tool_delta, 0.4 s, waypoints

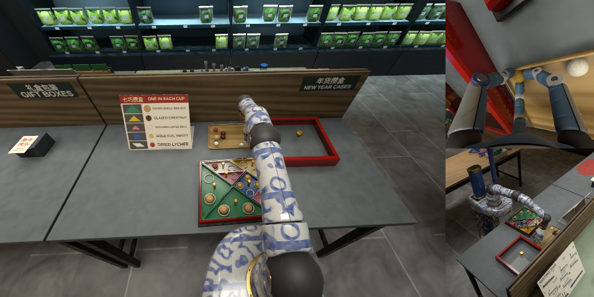R 182 727 664, 33 94 -12, -58 30 75, 18, tips 0 -19 146, 13 8 145, -14 8 146. Base. Camera 750, 0 76 65, 100 0 0

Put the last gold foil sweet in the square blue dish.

R497497487500500500485t500507497i494496497m508496496 B500500500
